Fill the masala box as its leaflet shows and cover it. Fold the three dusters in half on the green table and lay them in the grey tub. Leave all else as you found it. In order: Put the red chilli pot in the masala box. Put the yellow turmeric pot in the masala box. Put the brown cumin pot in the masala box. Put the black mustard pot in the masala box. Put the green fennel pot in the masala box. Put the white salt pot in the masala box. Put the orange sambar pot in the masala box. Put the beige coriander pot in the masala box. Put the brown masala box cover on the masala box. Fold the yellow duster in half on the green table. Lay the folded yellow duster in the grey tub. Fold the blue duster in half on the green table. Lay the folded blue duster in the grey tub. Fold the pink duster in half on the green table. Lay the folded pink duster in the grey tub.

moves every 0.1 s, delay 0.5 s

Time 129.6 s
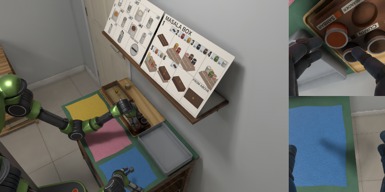C547 R486803381548582532555500417126t500425646i512574647m488574647e401810343 L488814487525597496512501599046t500532646i512469646m488469646e396799458

L489497549500494500500
L488497549500494500500
L489498549500494500500
L488498549501494499500
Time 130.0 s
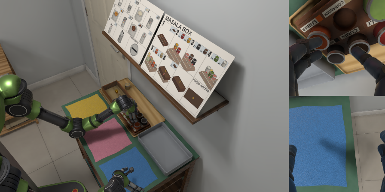C547 R486803381548582532555500417126t500425646i512574647m488574647e401810343 L485814497526597497507501600046t500532646i512469646m488469646e395799462

L488498549501494499500
L488498549501494499500
L489498549500494500500
L488498549500493500500
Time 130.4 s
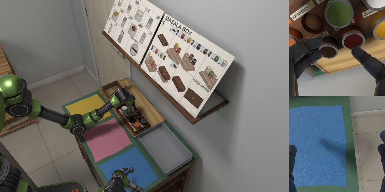C547 R486803381548582532555500417126t500425646i512574647m488574647e401810343 L482813513526597499501500600046t500532646i512469646m488469646e395798468

L489497549500493500500
L488498548501493499500
L489498548501494499500
L488498549501494499500
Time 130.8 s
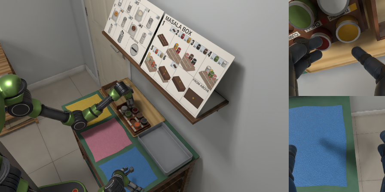C547 R486803381548582532555500417126t500425646i512574647m488574647e401810343 L479813528527596501494500600046t500532646i512469646m488469646e394796475

L488497549501494500500
L488497549501494500500
L489497549500494500500
L489497549500494499500
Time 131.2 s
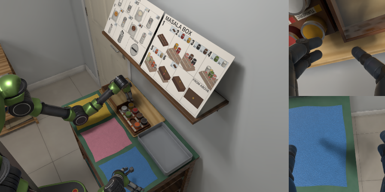C547 R486803381548582532555500417126t500425646i512574647m488574647e401810343 L475813544526596503487500599046t500532646i512469646m488469646e395792482

L489497548500493499500
L489499547501493499500
L488502546501493500500
L490508539
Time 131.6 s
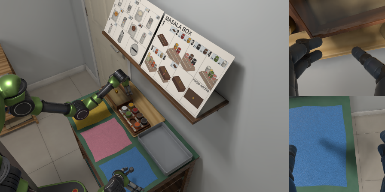C547 R486803381548582532555500417126t500425646i512574647m488574647e401810343 L472812559526596505481500598046t500532646i512469646m488469646e395788490

L492514530
L495517519
L496516511
L498510505
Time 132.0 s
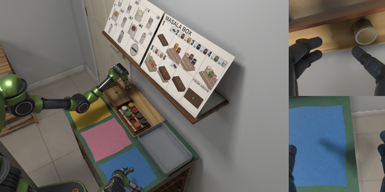C547 R486803381548582532555500417126t500425646i512574647m488574647e401810343 L469812575527596507474500597046t500532646i512469646m488469646e396781498

hold
hold
hold
hold
